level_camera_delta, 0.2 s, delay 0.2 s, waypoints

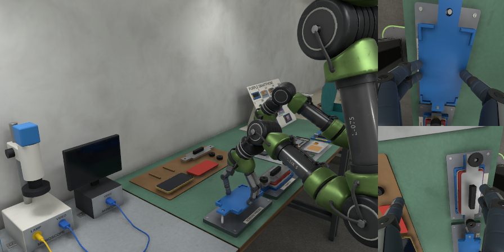R 298 444 1148, 0 100 0, 75 0 -66, 126, tips 0 -75 146, 12 74 147, -12 74 147. L 157 498 851, 0 100 0, -77 0 64, 64, tips 0 42 145, 12 -40 147, -12 -40 147. Base. Camera 569, 0 30 95, 100 1 0

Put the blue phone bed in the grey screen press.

R500500501500500500500i500500500m500500500 L501522500501500500479t500482497i500513498m500513498 B500501500
